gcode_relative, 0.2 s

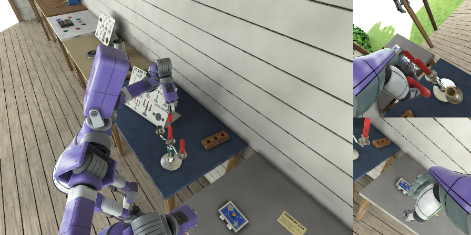R 380 -421 333, 1 -1 -100, 82 57 0, 35, tips 14 22 124, 24 72 125, 6 72 125, -10 40 66. L 377 135 328, 3 -3 -100, -23 97 -3, 14, tips 15 -31 124, 24 -60 125, 6 -60 125, -10 -43 56. Base. Camera 352 -650 1035, 6 72 -70, 100 -9 -1

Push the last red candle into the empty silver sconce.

T1 G91 G1 X0.0 Y0.0 Z0.0 A0.0 B0.0 C0.0 S35.0
T2 G91 G1 X-34.3 Y-1.9 Z-11.2 A0.0 B0.2 C-5.4 S0.3
